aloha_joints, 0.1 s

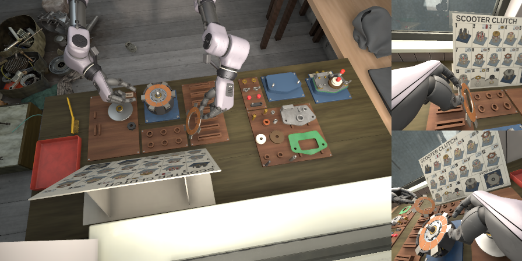R joints -19 -3 98 56 -45 2, 357 -79 102, 4 86 -51, 98 -13 -14, 15, tips 15 26 124, 22 68 126, 5 44 74, -11 40 66, -27 38 60. L joints -1 -1 94 27 -54 16, 490 165 134, 4 -60 -80, -98 -17 8, 6, tips 15 -32 124, 22 -61 126, 5 -45 62, -12 -43 55, -28 -41 51. Torso joints 684. Base. Camera 863 85 814, -41 6 -91, 15 99 0
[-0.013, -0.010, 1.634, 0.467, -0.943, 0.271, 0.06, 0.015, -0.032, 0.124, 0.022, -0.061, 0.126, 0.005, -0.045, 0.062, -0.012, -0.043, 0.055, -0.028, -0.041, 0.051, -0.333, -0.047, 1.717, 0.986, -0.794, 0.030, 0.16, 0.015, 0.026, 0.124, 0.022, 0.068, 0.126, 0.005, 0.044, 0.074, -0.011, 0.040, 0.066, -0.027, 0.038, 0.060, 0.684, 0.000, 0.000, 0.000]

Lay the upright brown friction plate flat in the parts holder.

[-0.004, 0.089, 1.569, 0.559, -0.892, 0.238, 0.00, 0.018, -0.049, 0.118, 0.021, -0.045, 0.119, 0.005, -0.045, 0.062, -0.012, -0.043, 0.055, -0.028, -0.041, 0.051, -0.333, -0.046, 1.717, 0.986, -0.794, 0.031, 0.16, 0.015, 0.026, 0.124, 0.023, 0.068, 0.126, 0.005, 0.044, 0.075, -0.011, 0.040, 0.067, -0.027, 0.038, 0.060, 0.684, 0.000, 0.000, 0.000]
